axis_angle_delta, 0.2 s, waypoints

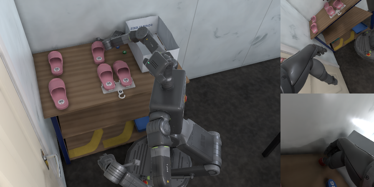R 481 -704 28, -14 -58 -80, -19 -78 59, 9, tips 15 38 123, 21 61 125, 4 61 126, -12 62 122, -28 64 109. L 239 452 215, -1 2 -100, -56 83 2, 96, tips 15 11 123, 21 -105 125, 4 -104 125, -13 -105 121, -28 -103 103. Base. Camera 66 992 1487, 8 -63 -78, -98 -18 5

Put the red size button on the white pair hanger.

right position: 1.3 1.8 -0.2; rotation: 0.84 0.51 0.18 0.2; gripper: 1.7; thumb: 0.0 -0.9 0.2; index: 0.0 -0.1 0.0; middle: 0.0 0.0 0.0; ring: 0.0 0.1 0.0; little: 0.0 0.0 0.0
left position: 0.0 0.0 0.0; thumb: 0.0 0.0 0.0; index: 0.0 0.0 0.0; middle: 0.0 0.0 0.0; ring: 0.0 0.0 0.0; little: 0.0 0.0 0.0
base: 0.0 0.0 0.0
